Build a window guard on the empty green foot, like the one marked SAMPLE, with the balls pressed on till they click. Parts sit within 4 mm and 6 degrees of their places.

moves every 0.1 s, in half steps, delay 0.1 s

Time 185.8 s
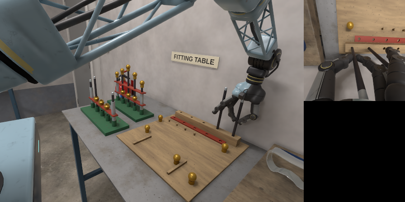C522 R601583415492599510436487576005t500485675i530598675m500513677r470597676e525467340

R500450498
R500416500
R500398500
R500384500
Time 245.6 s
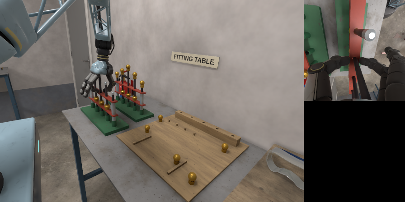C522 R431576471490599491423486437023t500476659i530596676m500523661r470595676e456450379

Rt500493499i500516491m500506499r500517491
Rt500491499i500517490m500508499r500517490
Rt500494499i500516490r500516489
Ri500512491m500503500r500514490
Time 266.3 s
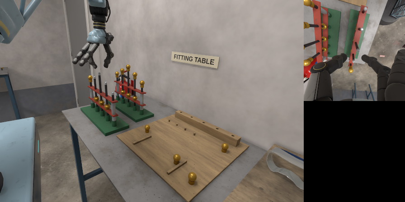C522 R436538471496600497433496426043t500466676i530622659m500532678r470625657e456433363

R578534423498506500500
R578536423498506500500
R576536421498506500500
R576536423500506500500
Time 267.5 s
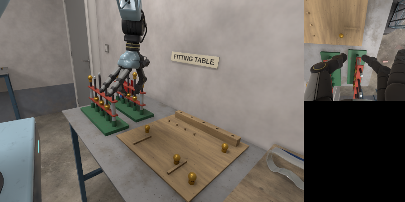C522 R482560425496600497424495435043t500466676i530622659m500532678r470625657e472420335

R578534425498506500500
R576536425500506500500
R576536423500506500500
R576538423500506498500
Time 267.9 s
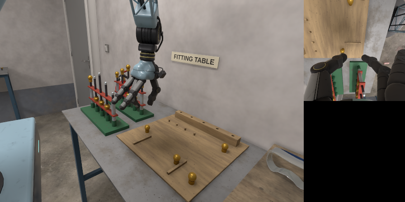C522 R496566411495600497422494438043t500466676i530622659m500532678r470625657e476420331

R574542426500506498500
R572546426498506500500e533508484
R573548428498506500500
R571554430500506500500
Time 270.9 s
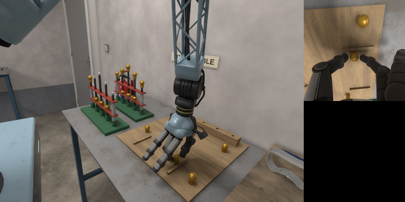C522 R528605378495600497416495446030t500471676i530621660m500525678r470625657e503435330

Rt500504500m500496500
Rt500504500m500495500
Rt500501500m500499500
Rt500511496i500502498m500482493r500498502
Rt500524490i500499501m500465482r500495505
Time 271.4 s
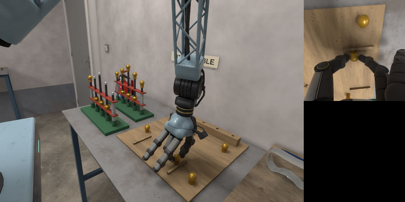C522 R528605378495600497416495446024t500474676i530621660m500521678r470625657e503435330

Rt500533484i500495504m500453471r500492507
Ri500493505r500492507
Rt500532484i500492506m500454472r500492506
Rt500532484i500492505r500492506
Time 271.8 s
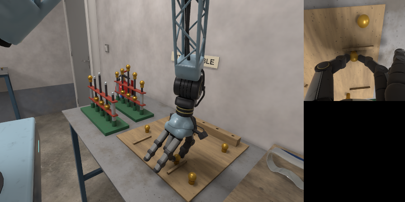C522 R528605378495600497416495446019t500477675i530615665m500519677r470617663e503436330

Ri500492505r500493505
Ri500493504r500494504
R493490507i500493504r500497502e485492508
R482474516i500493504r500498501e473482507
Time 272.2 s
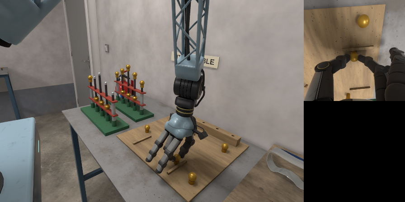C522 R528605378495600497416495446019t500477675i530606671m500519677r470609670e503436330

R463454532i500494503r500498501e460472504
R447440548
R434434559i500497501r500497502
R426434564
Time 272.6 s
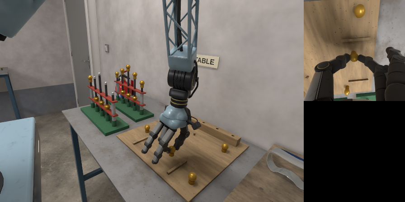C522 R522598383495600497416495446019t500477675i530598675m500519677r470606672e496431331

R423436567i500497501r500497501
R423438567r500499500
R423438569r500499500
R423438567r500496502
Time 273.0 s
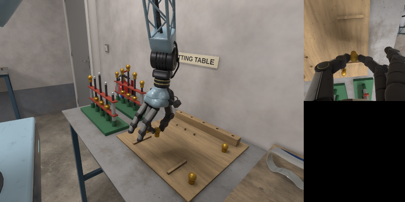C522 R505583399496600497416495446019t500477675i530595676m500519677r470602673e482423333

R423438567e447482512
R423438569500498500500
R423440569r500497501
R423440569
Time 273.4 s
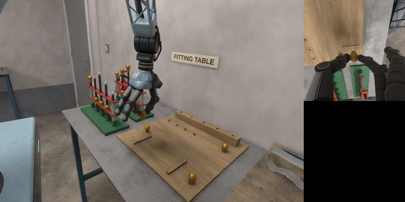C522 R489571413496600497416495446019t500477675i530595676m500519677r470599675e471420335

R425440566r500497501
R421440569
R421444571
R421448571
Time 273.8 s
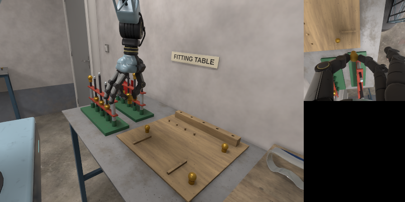C522 R475560425496600497416495446019t500477675i530595676m500519677r470595676e466419337

R419454571
R419460571
R432480560
R454504541e484518534
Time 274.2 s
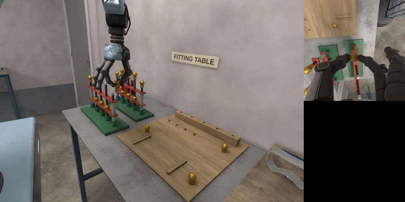C522 R459550439496600497416495446019t500477675i530595676m500519677r470595676e460420343

R476518521e491514525
Re497506510
hold
hold
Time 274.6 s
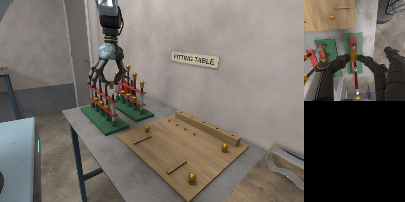C522 R452552445496600497416495446019t500477675i530595676m500519677r470595676e458423348

hold
hold
R505504489
R510508481
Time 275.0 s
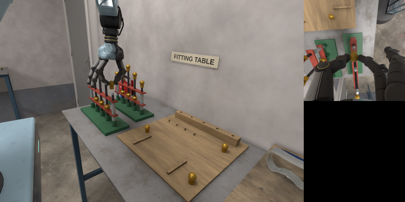C522 R452552445496600497416495446019t500477675i530595676m500519677r470595676e458423348

R510512481
R507512487
R504514496
R502514500
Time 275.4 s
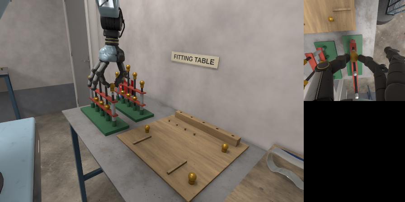C522 R454554442496600497416495446019t500477675i530595676m500519677r470595676e459422347

R500516500
R500518498
R500520498
R500522498
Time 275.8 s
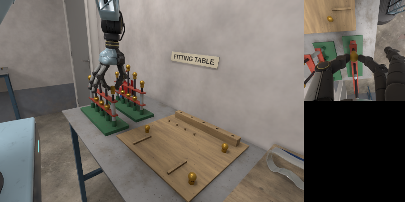C522 R454558442496600497416495446019t500477675i530595676m500519677r470595676e460424349

R500524500
R500532500
R500530498
R500530496
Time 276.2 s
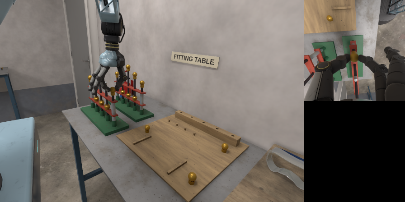C522 R454559442496600498416496446019t500478674i530595676m500520676r470595676e460424349

hold
hold
R500512498
R500496498
R500482500
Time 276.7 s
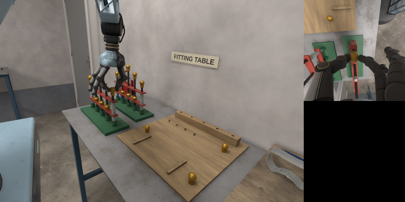C522 R454559442496600498416495446019t500478674i530595676m500520676r470595676e460424349

R500470498
R500472498
hold
R502496500
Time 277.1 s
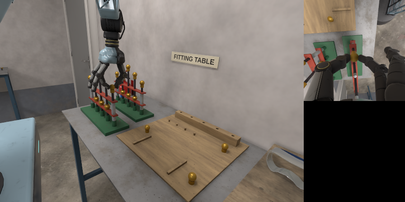C522 R454555441496600497416495446019t500478674i530595676m500520677r470595676e460422347

hold
R500496500
R500498500
hold
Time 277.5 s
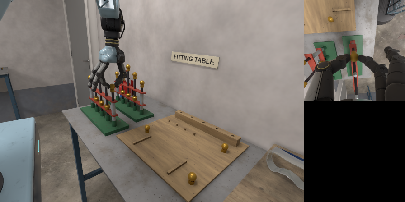C522 R454555442496600497416495446019t500478674i530595676m500520677r470595676e460422347

hold
hold
R500506500
R500514500
R500520500
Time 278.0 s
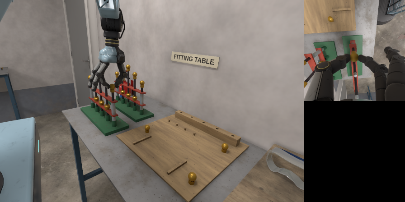C522 R454555442496600497416495446019t500478674i530595676m500520677r470595676e460423347

R500518498
hold
hold
R500498500
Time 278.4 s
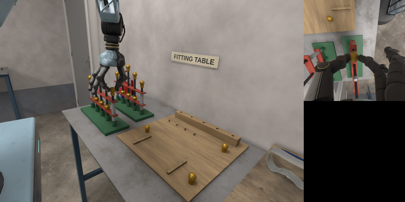C522 R454559442496600497416495446019t500478674i530595676m500520677r470595676e460424349

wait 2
R500500498t500516494m500474489
Rt500499500m500499500
Rm500500501
Rm500501500
Rt500500499
Rm500500499
Rt500496500i500502499m500504500r500502499
Rt500491501i500515492m500510500r500515492
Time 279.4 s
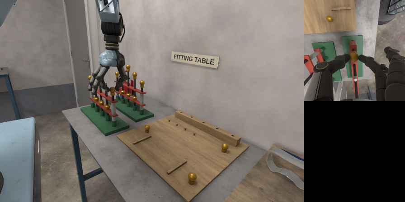C522 R454559442496600497416495446024t500475674i530595676m500522677r470595676e460424349

Rt500489501i500520489m500510500r500517491
Rt500494501i500519488m500506500r500516490
Rt500498501i500515489m500502501r500515489
Ri500510492r500512490
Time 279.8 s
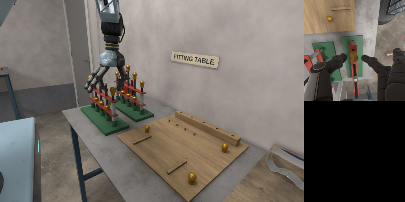C522 R454559442496600497416495446043t500466675i530615664m500532677r470613666e460424349

Ri500507494r500508493
Rr500504496
hold
hold
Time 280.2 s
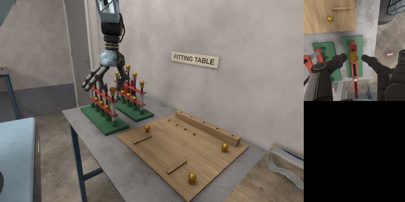C522 R454559442496600497416495446043t500466676i530624657m500532678r470624657e460424349

R513500487r500501500
R527504469
R547524449e512490477
R558544437e518494482
R566562439e529502489
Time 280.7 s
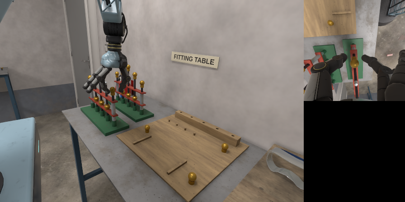C522 R461562434496600497416495446043t500466676i530624657m500532678r470625657e463422345

R573568446e538510498
R579572463e546524513
R583574485e551536527
R585572509e556548538
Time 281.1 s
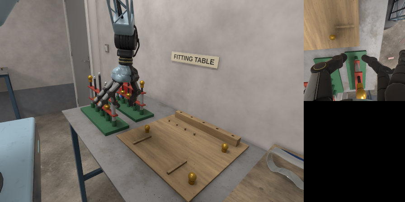C522 R473574425496600497416495446042t500466676i530624657m500532678r470625657e469424345

R587570525e557558544
R580566536500500500500e553562547
R572564536e547562543
R553554528e534550535
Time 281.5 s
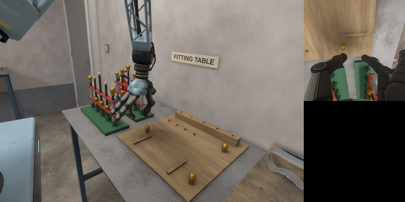C522 R490589429495600497416494446042t500466676i530624657m500532678r470625657e481435353

R532542517
R513522509
hold
hold
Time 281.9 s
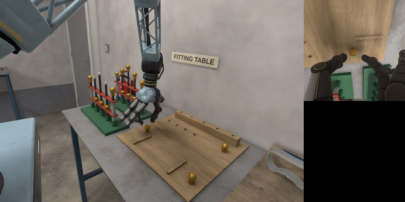C522 R498598433495600496416494446042t500466676i530624657m500532678r470625657e486443359

hold
hold
R500516498
R502532498
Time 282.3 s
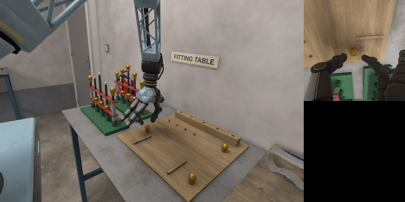C522 R498598434495600497416495446042t500466676i530624657m500532678r470625657e486443359

R502540498
R502532500
R500518498
hold
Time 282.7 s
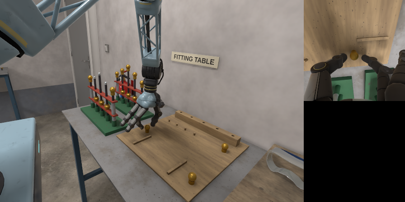C522 R499604433495600497416494446042t500466676i530624657m500532678r470625657e488447362

hold
hold
R500500500
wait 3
Rt500503500m500496500
Rt500505500m500495500
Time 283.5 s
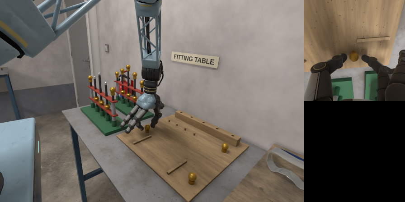C522 R498605433496600497416495446042t500466676i530624657m500532678r470625657e488448362

Rt500505500m500495500
Rt500505500m500495500
Rt500505500m500495500
Rt500505500m500495500
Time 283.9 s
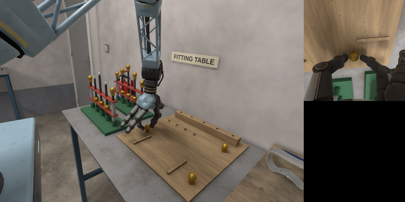C522 R498605433496600497416495446032t500471676i530624657m500526678r470625657e488448362

Rt500505500m500495500
Rt500505500m500495500
Rt500505498m500491497
Rt500518493i500495505m500472488r500497503
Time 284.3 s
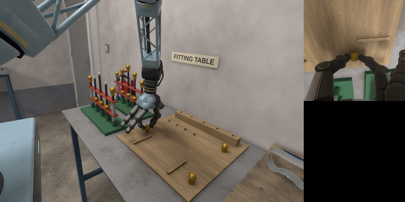C522 R499605433496600497416495446023t500475676i530624657m500522679r470625657e488448362

Rt500529486i500493506m500456475r500493506
Rt500533483i500493506m500452470r500491508
Rt500534483i500490508m500452470r500492506
Ri500494505r500491506
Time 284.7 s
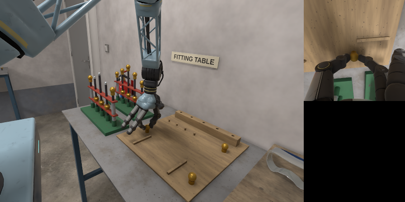C522 R498605433496600497416495446019t500477675i530614666m500519678r470615665e488448362

Ri500496503r500494504
Ri500497502r500499501
hold
R500496500
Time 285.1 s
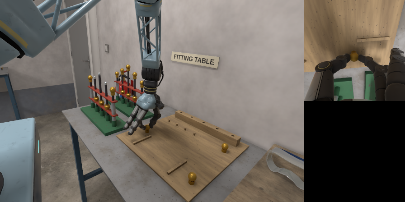C522 R498605433496600497416495446019t500477675i530609669m500519678r470606672e488448362

R500476500i500498501r500501499
R500452500
R500422500i500497501
R498400500i500496502
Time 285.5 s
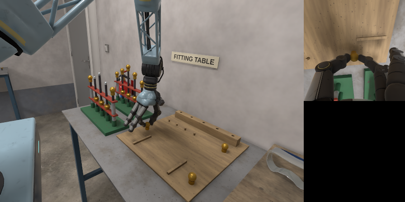C522 R498599433496600497416495446019t500477675i530607671m500519678r470604673e487445360

R492388505i500495503e469442455
R489386507i500494503
R479388514
R472390519
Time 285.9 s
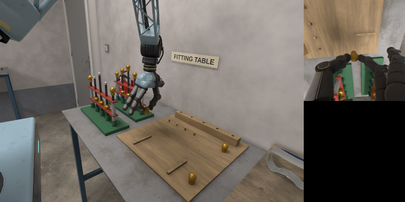C522 R497577434496600497416495446019t500477675i530600674m500519678r470603673e482434351

R461394526i500497501
R451400533
R442410540i500497501
R436420543
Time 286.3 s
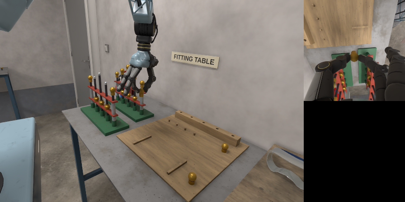C522 R488556440496600497416495446019t500477675i530596676m500519678r470603673e475427345

R427430550
R419438555
R414450558e461504528
R412460560e459510535
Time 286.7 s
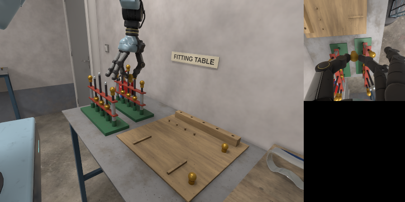C522 R471541452496600497416495446019t500477675i530595676m500519678r470603673e466425349

R410468562
R408474564
R406480564
R406484562
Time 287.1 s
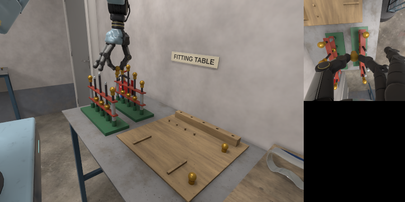C522 R452535465496600497416495446019t500477675i530595676m500519678r470603673e458430358

R406486564
R406490564
R404496565
R406504562
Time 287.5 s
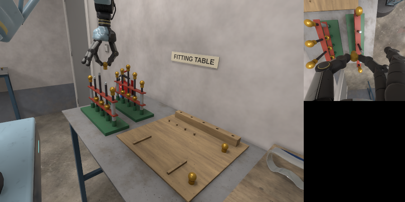C522 R436533476496600496416494446019t500477675i530595676m500519678r470603673e453435366

R414520560
R425536550
R449544534
R474540517
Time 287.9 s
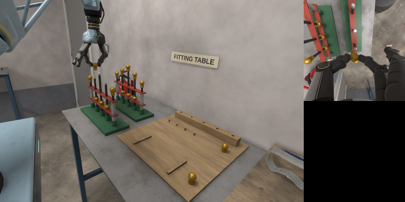C522 R419539488496600496416494446019t500478675i530595676m500519678r470603673e444446378

R494524503502502500500
hold
hold
hold
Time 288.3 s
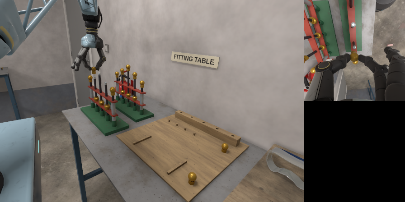C522 R417543489496600497416495446019t500478675i530595676m500519678r470603673e442449381

R502498500
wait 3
R505502487
R510506479
R510510479
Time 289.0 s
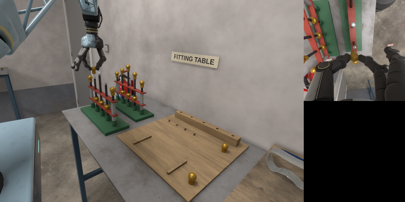C522 R417544488496600497416495446019t500478675i530595676m500519678r470603673e443447379

R507512487
R501516494
R502514498
R502514498
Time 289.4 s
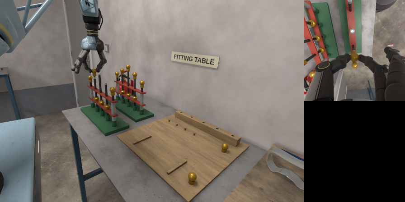C522 R418546486496600497416495446019t500478675i530595676m500519678r470603673e444446378

R500518500
R500522500
R500524500
R500522498
